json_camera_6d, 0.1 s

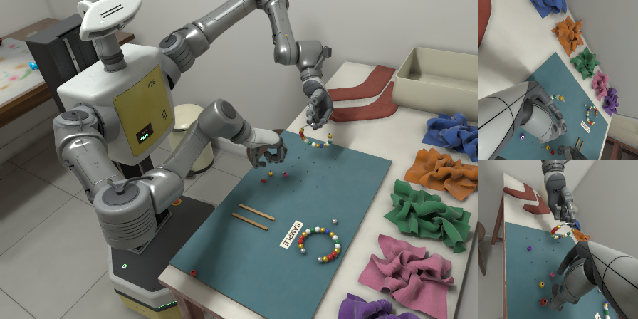R 88 13 1081, 18 76 63, 96 -27 5, 10, tips 17 32 122, 18 70 124, 7 47 80, -11 43 71. L 211 -104 1081, -42 76 -51, -68 -63 -38, 1, tips 17 -39 134, 17 -63 135, 7 -49 68, -11 -47 60. Camera 786, -11 -75 -65
{"right": {"position": [0.088, 0.013, 1.081], "rotation": [-0.204, -0.595, 0.777, 0.962, -0.270, 0.046], "gripper": 0.010, "thumb": [0.017, 0.032, 0.122], "index": [0.018, 0.070, 0.124], "middle": [0.007, 0.047, 0.080], "ring": [-0.011, 0.043, 0.071]}, "left": {"position": [0.211, -0.104, 1.081], "rotation": [0.606, -0.184, -0.774, -0.678, -0.628, -0.382], "gripper": 0.001, "thumb": [0.017, -0.039, 0.134], "index": [0.017, -0.063, 0.135], "middle": [0.007, -0.049, 0.068], "ring": [-0.011, -0.047, 0.060]}}

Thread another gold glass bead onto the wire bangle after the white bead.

{"right": {"position": [0.070, 0.029, 1.076], "rotation": [-0.180, -0.624, 0.760, 0.975, -0.214, 0.055], "gripper": 0.010, "thumb": [0.016, 0.032, 0.122], "index": [0.018, 0.069, 0.123], "middle": [0.007, 0.047, 0.080], "ring": [-0.011, 0.043, 0.071]}, "left": {"position": [0.201, -0.088, 1.064], "rotation": [0.607, -0.183, -0.773, -0.677, -0.628, -0.383], "gripper": 0.000, "thumb": [0.024, -0.054, 0.129], "index": [0.020, -0.046, 0.128], "middle": [0.007, -0.049, 0.068], "ring": [-0.011, -0.047, 0.060]}}
